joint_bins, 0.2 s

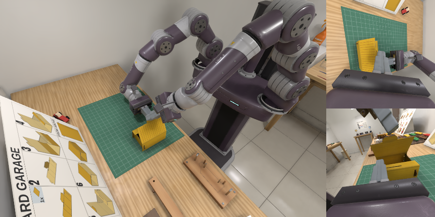R joints 21 44 62 44 -106 -93 -151, 473 -120 66, 10 99 -9, 100 -10 -1, 0. L joints -21 33 5 102 -106 -24 -59, 518 -82 146, 33 -54 -77, -32 -83 45, 0. Torso joints 646. Base. Camera 791 235 621, -51 -48 -71, -74 67 8

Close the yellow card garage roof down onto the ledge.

128 128 128 128 128 128 128 1 128 128 128 128 128 128 128 1 128 128 128 128
